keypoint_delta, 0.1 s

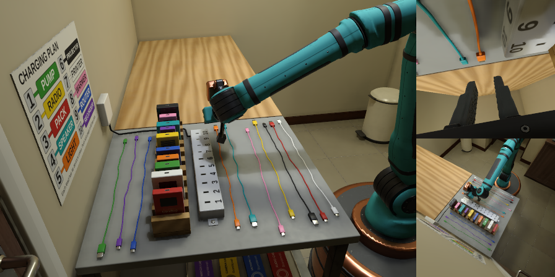R 9 529 978, -14 60 78, -98 2 -19, 25. Base. Camera 1399, -2 53 85, 100 4 0

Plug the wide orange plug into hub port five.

R500522502501496503500494505 B500500500
